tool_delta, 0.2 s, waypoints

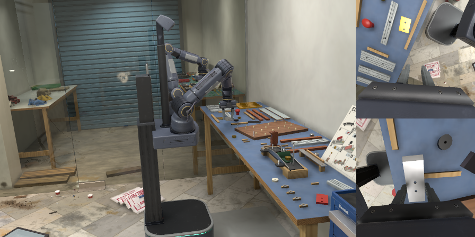R 315 579 2298, 0 100 -2, 99 0 12, 47. L 171 427 2614, 0 100 0, -90 0 -45, 30. Base. Camera 1499, -1 24 97, 100 6 0

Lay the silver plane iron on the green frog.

R443505469501496500490 L500500500500500500500 B500500500
